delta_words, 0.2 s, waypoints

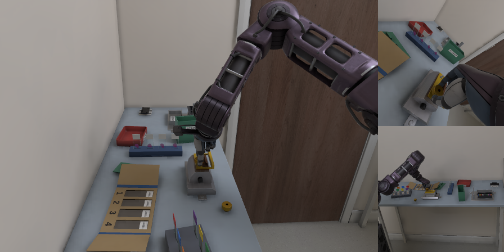R 40 384 634, 0 100 0, -7 0 100, 10, tips 13 23 104, 12 56 105, 6 36 61, -8 34 54, -18 33 49. Base. Camera 476, 1 41 91, 100 -3 0

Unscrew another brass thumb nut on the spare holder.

R away 1 ccw 8 close 10t501520493i504478492m500500497r500500499l500500499 B500500500
